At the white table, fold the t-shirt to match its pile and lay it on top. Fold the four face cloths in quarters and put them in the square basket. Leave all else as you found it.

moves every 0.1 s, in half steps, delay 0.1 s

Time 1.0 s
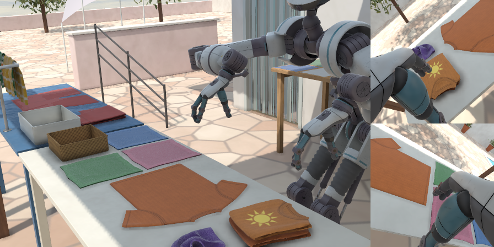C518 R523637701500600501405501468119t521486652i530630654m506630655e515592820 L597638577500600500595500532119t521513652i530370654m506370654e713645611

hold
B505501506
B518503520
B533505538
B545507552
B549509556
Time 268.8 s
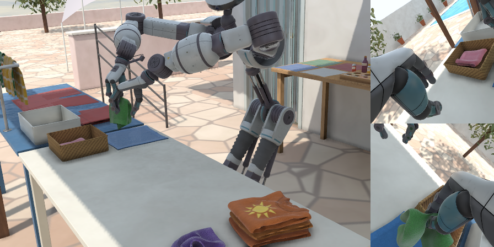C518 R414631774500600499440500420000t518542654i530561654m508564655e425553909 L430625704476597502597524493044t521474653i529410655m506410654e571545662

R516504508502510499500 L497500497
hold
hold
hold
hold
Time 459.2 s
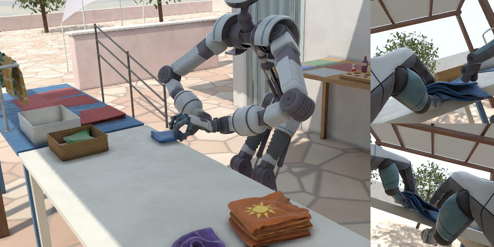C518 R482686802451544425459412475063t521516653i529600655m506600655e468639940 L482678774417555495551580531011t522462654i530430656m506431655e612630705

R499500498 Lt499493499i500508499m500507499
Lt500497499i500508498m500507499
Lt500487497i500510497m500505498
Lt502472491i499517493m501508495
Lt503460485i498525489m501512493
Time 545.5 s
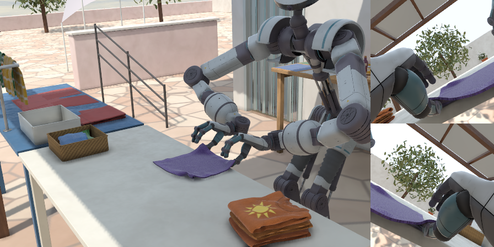C518 R509678727429556457452417471038t522530653i530589654m506588654e510627852 L537676681429556457548583529038t521472653i529414655m506412654e646626621

R503506503t500504500i500496500m500495500e497496497 L503506501501500497500t500496500i500506500m500505500
R503506503501500497500t499504500i500496500m500495500 L503506501t500496500i500506500m500505500
R503504501t499504500i500496500m500495500 L503504501t500496500i500506500m500505500
R503506503t500504500i500496500m500495500 L505506502t500496500i500506500m500505500
R503506503t500504500i500496500m500495500 L505506502t500495500i500506500m500505500
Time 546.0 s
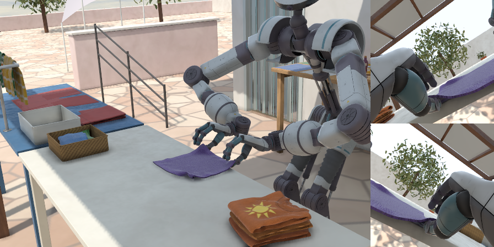C518 R510679728430557457451418470025t521536653i529583654m506580654e509626852 L538678681430557457549582529024t522466653i529423655m506420654e647626622

R505506502t500505500i500496500m500495500 L503506503t500495500i500506500m500505500
R504506500t500505500i500496500m500495500 L503504503t500495500i500506500m500505500
R503506501t500505500i500496500m500495500 L503506503t500495500i500507500m500505500
R503506503t500505500i500496500m500495500 L503506503t500495500i500507500m500505500
R503506503t500505500i500496500m500495500 L503506503t500495500i500507499m500505500
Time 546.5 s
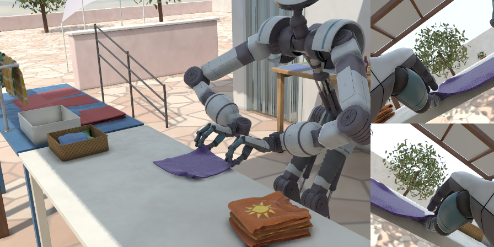C518 R511681728430557457451418470012t522543654i529577654m506573654e510628852 L539679682430557457549582529009t522459653i529432655m506427654e647628622

R503504501t500505500i500496500m500495500 Lt499495500i500507499m500505500
Rt500505500i500495500m500495500 Lt499495500i500505499m500505500
Rt500505500i500495500m500495500 Lt500494500m500505500
Rt500505500i500495500m500495500 Lt500494499m500505500
Rt500506500i500495500m500495500 Lt500497499i500503499m500505500
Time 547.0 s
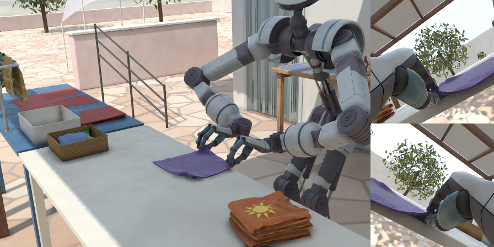C518 R511681728430557457451418470000t522549654i529571655m506566655e510628852 L539680682430557457549582529001t522456654i530435656m506435655e647628622

Rt499507499i500494499m500495499 Lt500490497i500507498m500502499
Rt499503499i500492499 Lt502476492i499516494m500506496
Rt500506498i500496499m500497499 Lt504463485i499524489m501509494
Rt501519493i500488495m501493496 Lt504460482i499527487m501510494
Rt503533486i499481491m501489494 Li499527487m501510495
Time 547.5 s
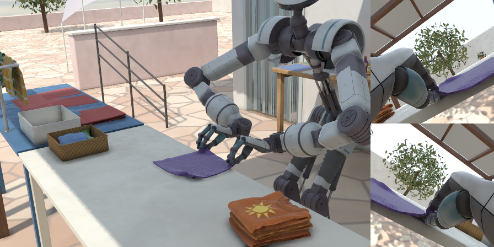C518 R511681728430557457451418470000t522549655i530568655m506563655e510628852 L539680682430557457549582529000t522454654i529435655m506437654e647628622

Rt504542481i499474488m501486493
Rt504540481m501487493 Lt504461482
hold
Rm503491495
hold
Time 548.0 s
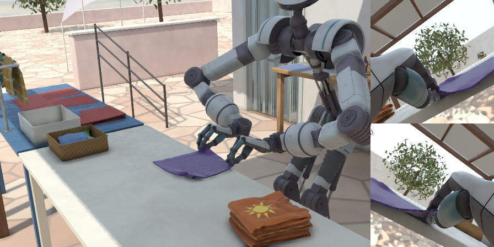C518 R511681728430557457451418470000t522552654i529569655m504559653e510628852 L539680682430557457549582529000t523454654i531435656m507438653e647628622

hold
hold
R500494500 L499494498502500499500
R498486501502500499500m501490494 L499486498e498488494
R495476498503500497500 L497476497501500497500
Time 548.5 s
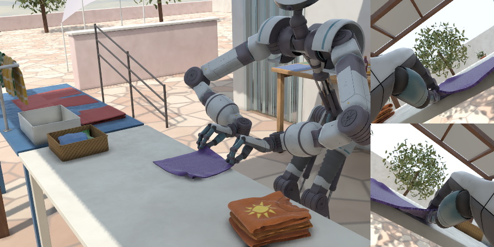C518 R511679729430558458450419470000t522553654i529569655m505559653e510627853 L539678682430558458549582530000t523454654i531435656m507439653e647627622

R494470496502500495500 L492470497502500495500
R491460493504500494500t504537482e489472505 L489460494505500491500
R485454491505500491500e484462504 L485456491507500491500
R480450489507500486500e483456507 L479450487508500488500
R475448487510500483500e482454508 L474446485508500484500
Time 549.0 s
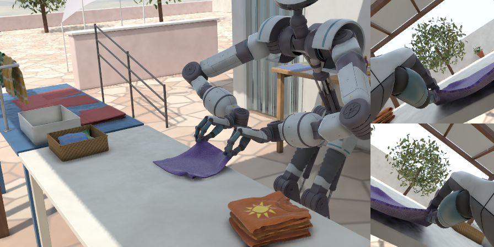C518 R507668726436566461443425466000t522553654i529569655m505559653e507619854 L535666679436566461557575535000t523454654i531435655m507439653e647619618

R468440481512500482500e480448504 L468440481509500481500
R465440478513500479500e478444500 L465440478513500479500
R460438476513500479500e480440498 L461438473513500479500
R459438474513500479500e481440495 L458440472513500479500
R454436472511500480500e481436491 L451438471513498479500
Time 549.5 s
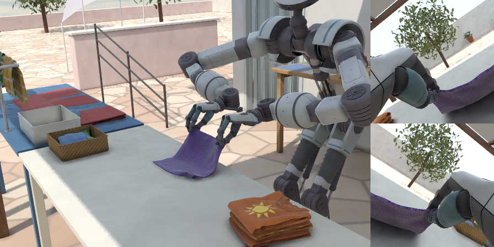C518 R497652720450581470430442458000t522553653i529569656m504559653e501604854 L525651673450581470570558542000t523454654i531436655m507439653e645603614

R450440469513500479500e481438486 L448440470513498479500
R445442467512500478500e482440484 L445442467513500479500
R444442465512500478500e483442481 L443444463513500479500
R445446467513500479500e486446476 L444446465513500479500
R442448466511500480500e487448473 L444446465511500480500
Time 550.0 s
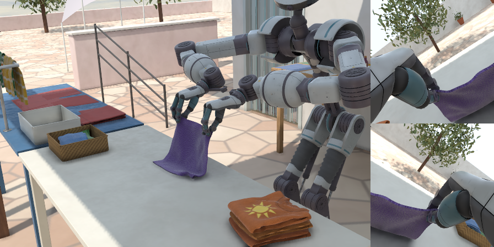C518 R485639712466592479422460452000t522553653i529569656m504560653e497588849 L512637665466592479578540548000t523454654i531436655m507439653e638588612

R442452466511500480500e488452470 L443452463511500480500
R444454465512500482500e489460463 L442456464512500482500
R445456467510500483500e491462463 L442458466511500485500
R448462468508500484500e492466466 L448462468509500485500
R449464471507500486500 L450464469507500486500
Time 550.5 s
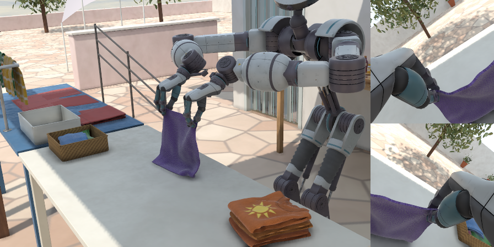C518 R470628703482598489416479449000t522554653i529570656m504560653e494577839 L498626657482598489584521551000t523454654i531436655m507439653e628577614

R454468472506500489500 L453468470508500488500
R457474475507500491500 L459474474507500491500
R462476477505500491500 L462476477505500491500
R468480481504500494500e497482473 L467480479504500494500
R472482484502500495500 L472484484503500497500
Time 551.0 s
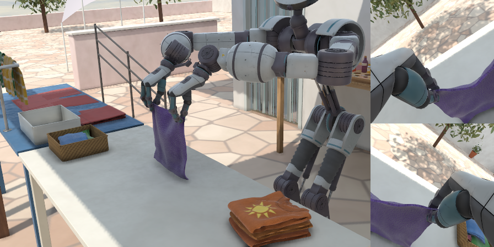C518 R458620696492600495415491448000t522554653i529570656m504560653e493572829 L486619650493600496585509551000t523454654i531436655m507439653e620573617

R480486489503500497500 L479488487501500497500e483486507
R488492492 L487490490501500497500
R494496496500500500500 L494494496
hold
hold
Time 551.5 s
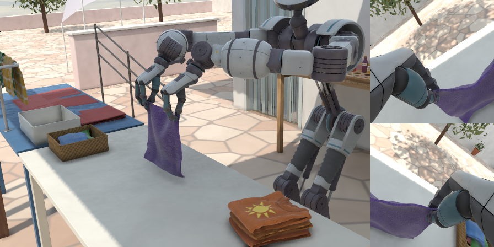C518 R456619695494600496415493448000t522554653i529570656m504560653e492571826 L484617648494600497586507551000t523454654i531436655m507439653e617571619

hold
hold
hold
L499502498
hold
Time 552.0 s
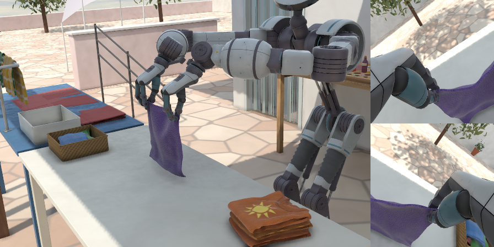C518 R456619695494600496415493448000t522554653i529570656m504560653e492571826 L484617648494600496585507551000t523454654i531436655m507439653e617571619

hold
hold
hold
hold
hold
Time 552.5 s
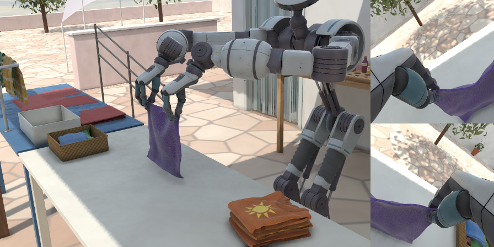C518 R456619695494600496415493448000t522554653i529570656m504560653e492571827 L484617648494600496585507551000t523454654i531436655m507439653e617571619

hold
hold
hold
hold
hold
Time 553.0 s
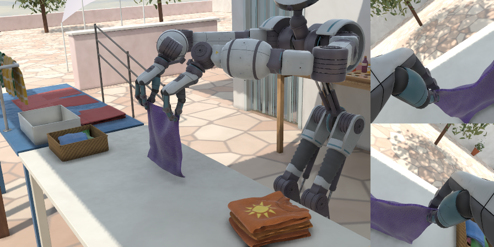C518 R456619695494600496415493448000t522554653i529570656m504560653e492571827 L484617648494600496585507551000t523454654i531436655m507439653e617571619

hold
hold
hold
hold
hold
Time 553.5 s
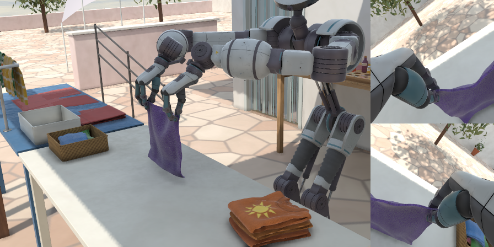C518 R456619695494600496415493448000t522554653i529570656m504560653e492571827 L484617648494600496585507551000t523454654i531436655m507439653e617571619

hold
R492508497501500497500 L495508493
R482518492503500497500 L486518488501500497500
R474528489503500497500 L478528483502498495500
R470532484503500497500 L473532481502500495500
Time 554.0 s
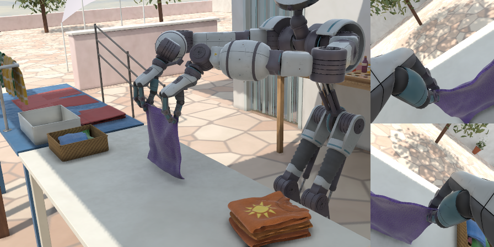C518 R452623693496600498415496448000t522554653i529570656m504560653e492572824 L481621645496600498585504552000t523454654i531436655m507439653e615572620

R466538480e499510472 L467538479503500497500
R462540477501500497500 L462540477501500497500
R460542476503500497500 L459542474501500497500
R454544474503500497500 L456544473501500497500e463516520
R454546472 L455546471e465516521
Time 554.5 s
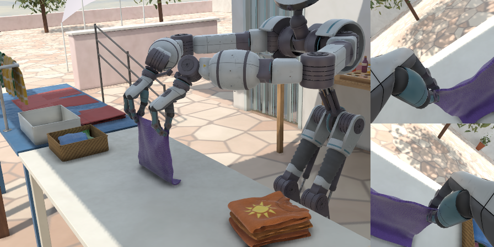C518 R442633688500600500415500448000t522554653i529570656m504560653e492577814 L471632639500600500585500552000t523454654i531436655m507439653e606577624

R454548472499500498500 L454546474500500500500e466520523
R456546473 L457548475e464524524
R460550476 L459550474e466526523
R462546477499500503500 L461546475e466524523
R465544478 L465544478
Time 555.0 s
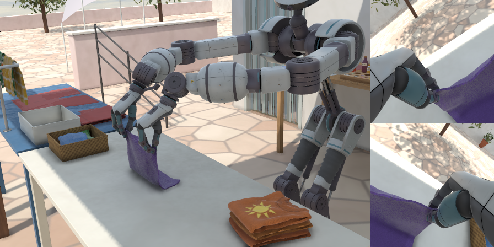C518 R430647680501600500415501448000t522554653i529570656m504560653e494583802 L458646632501600500585499552000t523454654i531436655m507439653e596583631

R468540481 L469540483
R472536484 L474534485
R479528487 L479528487
R485522491 L485522491
R491510495 L491510495
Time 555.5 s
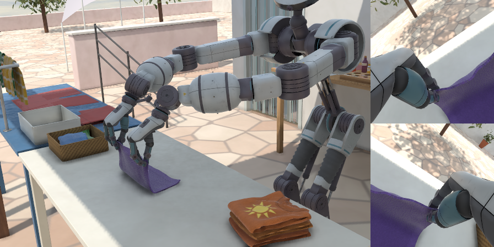C518 R424655676501600500415501448000t522554653i529570656m504560653e496589794 L453654628500600500586500552000t523454654i531436655m507439653e590589636

R497502499 L497502497
hold
hold
hold
hold
hold
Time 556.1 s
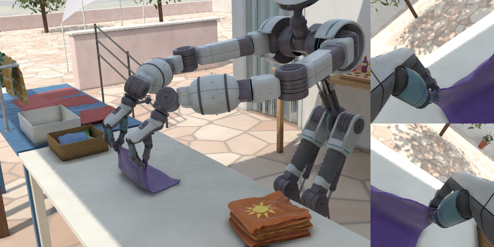C518 R423656676500600500415500448000t522554653i529570656m504560653e496589794 L452654628500600500585500552000t523454654i531436655m507439653e590589636

hold
R503500503499498503500 L507500506499498503500
R506502508498498505500e496494521 L512502514498498505500
R511504515496496506500 L519504520496496506500
R513502516493494509500 L525504524493494509500
R517510521492494512500 L529510529492494512500e535502475
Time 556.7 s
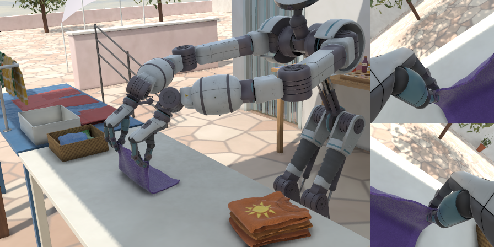C518 R425656678496600497416495446000t522554653i529570656m504560653e495589801 L455654631495600497584505554000t523454654i531436655m507439653e595590632

R523512523489494515500 L533512532491494515500
R526518526488494518500 L536516535487496516500
R529522529486494519500 L541524535486496519500
R531526528484496520500 L541526535487496521500e538530482
R533530527482496520500 L540532533487496521500e533532486
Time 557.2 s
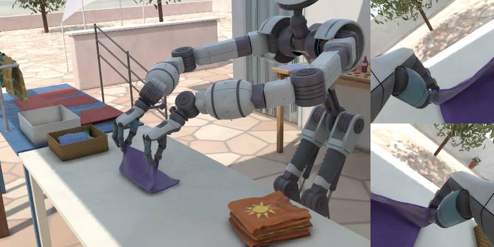C518 R432661685478596484422473444000t522554653i529569656m504560653e494596819 L465659640478596484578527557000t523454654i531436655m507439653e606595626

R532536526484496520500e511548558 L537536532484498520500
R528540525486496519500e514550548 L534540529485498517500
R524538520487498516500e517554541 L528536525487498516500
R522540517487500516500e520556533 L526540522489498515500
R519536514489500515500 L522538517488500514500
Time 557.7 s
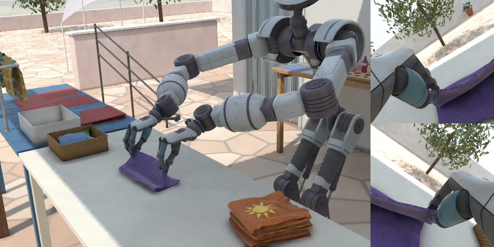C518 R439670691462588472430453447000t522554653i529569656m504560653e498610831 L473668647462588472570547554000t522454654i531436655m507439653e613605625

R515532511490500513500 L517532510490500513500
R510526509493500509500 L514528507493500509500
R507522506494500507500 L509522505494500507500
R503510503 L503510503
R501506502
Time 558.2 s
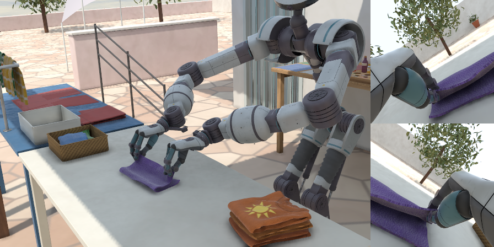C518 R441676692456583466434444450000t522554653i529569656m504560653e502619835 L476674649455583466566556550000t522454654i531436655m507439653e615612626

hold
hold
hold
hold
R503504501 L501504502
R506506504 L503506501
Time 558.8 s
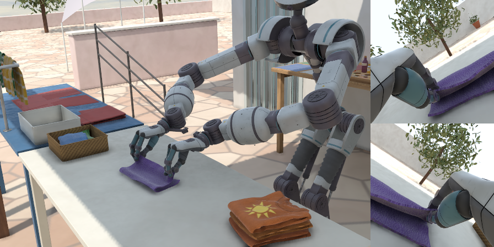C518 R441676692456583466434444450000t522554653i529569656m504560653e502619835 L476675649456583466566556550000t522454654i531436655m507439653e615612626

R509508505 L504508500
R507508506 L504506500
L503506501
hold
hold
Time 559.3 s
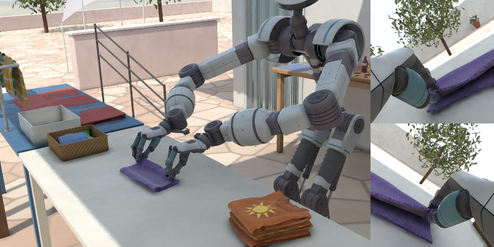C518 R443678694456583466434444450000t522554653i529569656m504560653e503620836 L477676649456583466566556550000t522454654i531436655m507439653e616613626

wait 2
R502498499i499474488m502491495 L500498500m500508495
Rt503522490i500484493m502499498 Lt502474489i498515493m500500498
R500496500502500499500t500497498i500503498m501514501 L501496502502500499500t500497497i499494499m499486501
R501494502503500497500t499478500i499515499m500521501 L501494502503500497500t499515500i499481500m500478502
R503494503t499475500i498516499m501518500 L503494501503500497500t500519500i500480500m500479501e498486496
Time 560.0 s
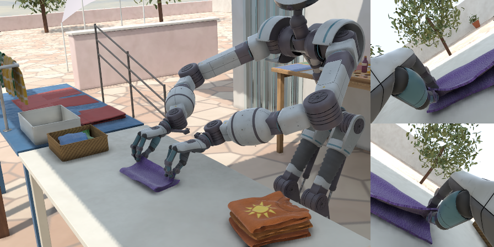C518 R443677694457584467433445449005t522548652i531574654m505572654e502619836 L477675649456584467567555551007t521455652i530428655m506426654e616613626

R504496505503500497500t499479501i499514500m501516501 L505496502503500497500t500518501i500483500m500487501
R506498504503500497500t500492500i500505500m501508501 L506496504503500497500t500507500i500494499m500495500
R507496506503500497500t500499500m500504501 L509498505502500495500t500501500
R509498507503500497500i500499500 L509498507502500495500i500501500
R509496507502500495500 L510496509503500497500
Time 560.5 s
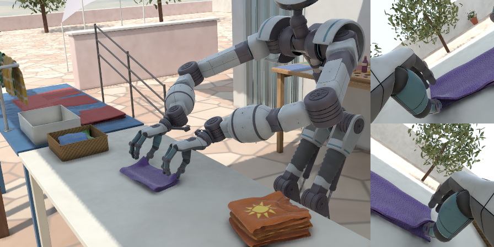C518 R445676695459586469432449448037t521529653i530587654m506586655e502617837 L479675651460586469569551552037t521471653i530414654m506414654e616610625

R511498506502500495500e493484505 L510498509503500497500
R509498505503500497500e495484504 L509498507503500497500
R506500504 L506500504
R503500503 L503498503
hold
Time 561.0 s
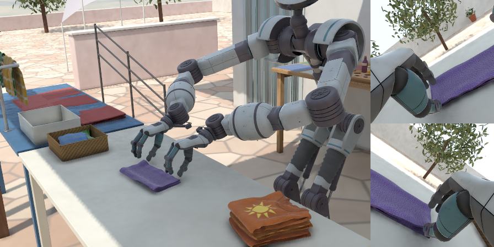C518 R447676697461587470430451447036t521530653i530586654m506586655e501615838 L481674652461587471570549553036t521471653i530414655m506414654e617610625

R501500502
hold
hold
R502496499502498499500t500498500i500502500m500502500 L503498501t500502500i500498500m500498500
R503492501503496497500t500494500i500506500m500506500 L504494500502502499500t500505500i500495500m500495500
R505484502503496497500t500491500i500509500m500509500 L508488499503502501500t500508500i500491500m500492500
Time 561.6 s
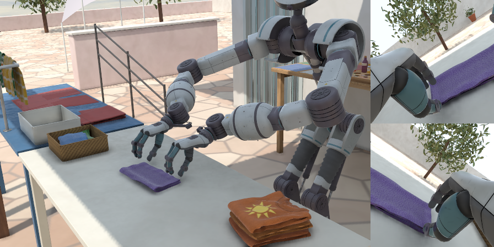C518 R448675697463588471431453445044t521526653i530590654m506591655e501613839 L482673652461588472570548553043t521474653i530410655m506410654e618609624

R508480503502494495500t500490500i500509500m500509500 L513482499503502501500t500508500i500492500m500492500
R507478501504492494500 L517480499504504500500
R507478501506490493500 L517478499505504502500e522482484
R507484497506488493500t500499500 L518484497505504502500
R505490496506486493500 L519488499504504500500
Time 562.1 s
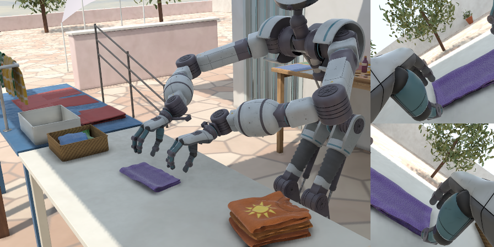C518 R450670697469591472433458438060t521518653i530598654m506598655e499606841 L486668652459588476571547552056t521480653i530404655m506403654e623606621

R501492493506484493500 L519490499504504500500
R501494493506482493500 L519488499505504502500
R500498489506480493500 L522490500505504502500
R501496487508478494500 L523490497505504502500
R502496484508478494500e485442474 L521490498507504501500
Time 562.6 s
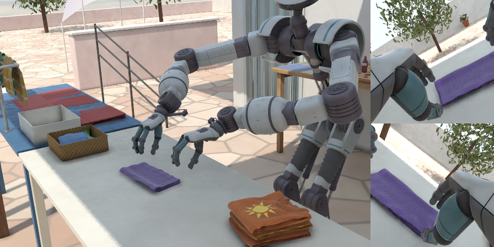C518 R451669694480594474445467423060t521518653i530598654m506598655e496597839 L492665652457588482572546552056t521480653i530404655m506403654e631605617

R500496480507476495500 L521490498507506501500
R500498478507474495500 L523490497505506502500
R500498478508474494500 L522492495505504502500
R500496478507478495500 L518492497
R500496480505480496500 L516494498503502501500
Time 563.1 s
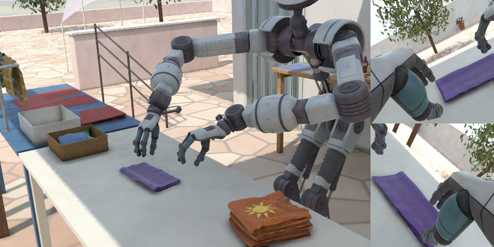C518 R451669689489596476461474412060t521518653i530598654m506598655e493578827 L497663652455588487573545551056t521480653i530404655m506403654e639603615

R500498485506482498500e499426440 L514496498503504501500e517490493
R495496487506486500500e501452456 L513496499504504500500
R499500487506488498500e500486470 L511496500
R500498485504488498500e499516487 L509498501503502501500
R501500487504486498500e499544503 L509498501
